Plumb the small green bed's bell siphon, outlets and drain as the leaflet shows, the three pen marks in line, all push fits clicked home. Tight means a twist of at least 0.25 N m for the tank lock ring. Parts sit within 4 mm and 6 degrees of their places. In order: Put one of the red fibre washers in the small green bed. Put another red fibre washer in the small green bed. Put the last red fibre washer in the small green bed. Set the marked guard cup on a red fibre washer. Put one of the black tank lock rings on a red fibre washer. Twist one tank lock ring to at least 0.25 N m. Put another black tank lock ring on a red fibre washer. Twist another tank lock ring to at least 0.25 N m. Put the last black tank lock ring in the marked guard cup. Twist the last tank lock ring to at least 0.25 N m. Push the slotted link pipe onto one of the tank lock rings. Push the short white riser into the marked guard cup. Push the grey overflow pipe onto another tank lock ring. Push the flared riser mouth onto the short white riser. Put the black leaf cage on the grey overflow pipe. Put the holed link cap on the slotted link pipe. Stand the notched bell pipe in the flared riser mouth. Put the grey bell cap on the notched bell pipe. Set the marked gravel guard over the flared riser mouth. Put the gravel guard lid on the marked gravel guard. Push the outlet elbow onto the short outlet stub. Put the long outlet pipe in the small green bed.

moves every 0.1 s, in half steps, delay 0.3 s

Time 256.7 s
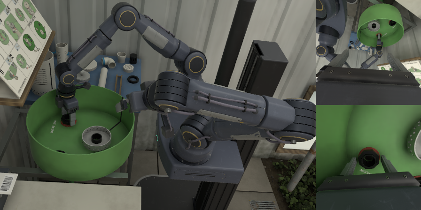C539 R438740511500600500581500441070e489629541 L507644429474573563408500461110e600616396

R501498502500394500500
R501498502500392500500
R502500501500392500500
R502500501500394500500
R502498501500394500500
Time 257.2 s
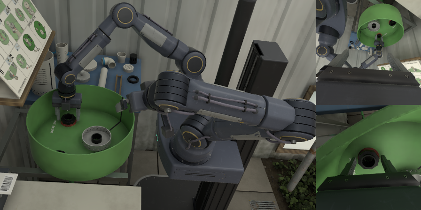C539 R438740510500600500597500525070e487633549 L507644429474573563408500461110e600616396

R501498502500392500500
R502498501500400500500
R501498502500438500500
hold
R502500501
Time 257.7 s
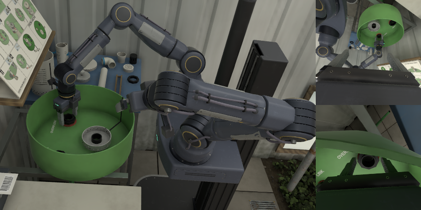C539 R438740510500600500533500595070e485638556 L507644429474573563408500461110e600616396

hold
hold
hold
R502498501500500500472
hold
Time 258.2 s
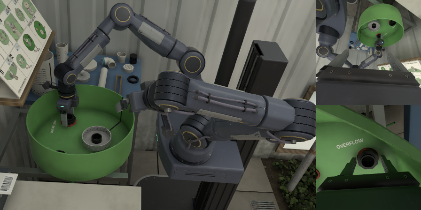C539 R438740510500600501515499599070e485638557 L507644430474573563408500461110e600616396

hold
hold
hold
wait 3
R501498502500524500500
R501498502500566500500
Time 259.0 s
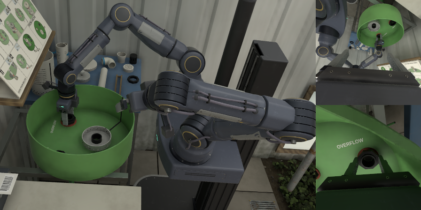C539 R438740510500600500515500599055e485638556 L507644429474573563408500461110e600616396

R501498502500594500500
R501498502499602502500
R501498502499608502500
R501498502499606502500
R501498502499608502500
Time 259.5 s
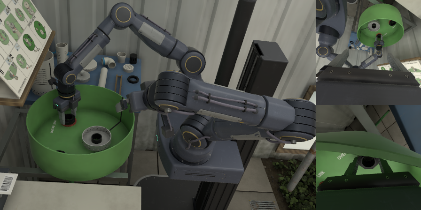C539 R438740510500600500568500573055e486635552 L507644429474573563408500461110e600616396

R501498502499606502500
R501498502499606502500
R501498502499606502500
R501498502499608502500
R501498502501608502500
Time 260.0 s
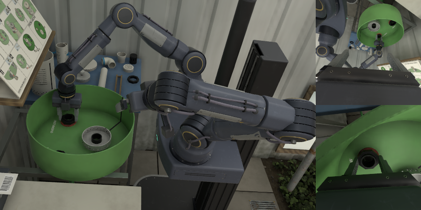C539 R439740510501600500599499484055e488631545 L507644429474573563408500461110e600616396

R501498502502608501500
R499498502502606501500
R499496502502606501500
R499496502502606501500
R501496502502608501500
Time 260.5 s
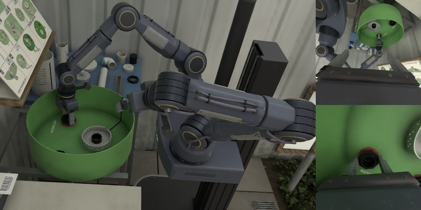C539 R439740510500600500541500409055e490628536 L508644429474573563408500461110e600616396

R501496504502606501500
R501496504502606501500
R501496504502606501500
R501496504502606501500
R501496504500606500500
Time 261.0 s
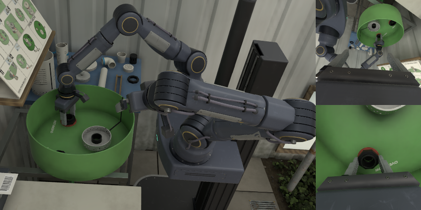C539 R439740510500600500439500421055e493627527 L507644429474573563408500461110e600616396

R501496504500604500500
R501496504500606500500
R501496504500582500500
R501496504500540500500
hold
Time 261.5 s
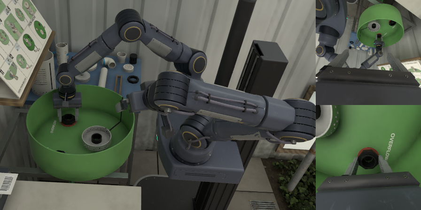C539 R439740510500600500400500498055e496628517 L507644429474573563408500461110e600616396

hold
R501496504500498500515
hold
hold
hold
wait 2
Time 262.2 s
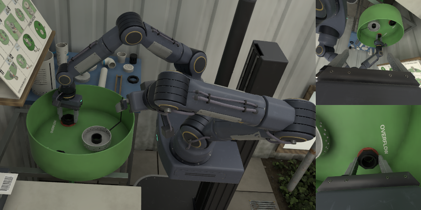C539 R439740510500600500401500516055e497629515 L507644429474573563408500461110e600616396

R502498501501492498500
R502498501501456498500
R502500501500418500500
R502500501500398500500
R503498503500394500500
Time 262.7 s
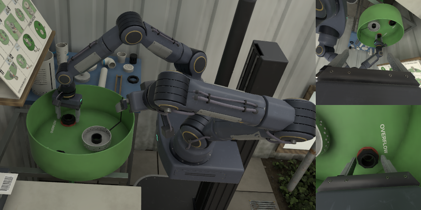C539 R438740511500600500400500509070e496628516 L507644429474573563408500461110e600616396

R502496501500392500500
R502498501500396500500
R501500502500394500500
R501500502498394499500
R502498501498394499500
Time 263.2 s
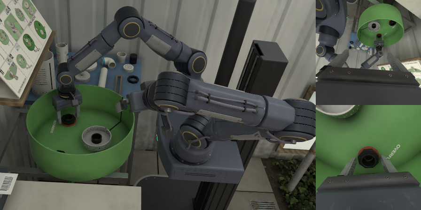C539 R438740510500600501441500419070e493627526 L508644429474573563408500461110e600616396

R502498501500394500500
R501498502500396500500
R501498502500396500500
R501498502500396500500
R502500501500394500500
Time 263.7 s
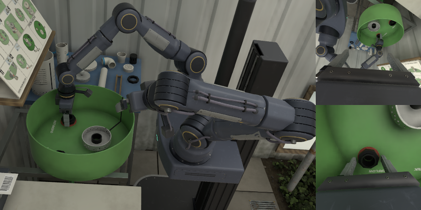C539 R439740510500600500526500403070e490628536 L508644429474573563408500461110e600616396

R502500501500394500500
R502500501500394500500
R501498502500396500500
R501498502500396500500
R502498501500394500500
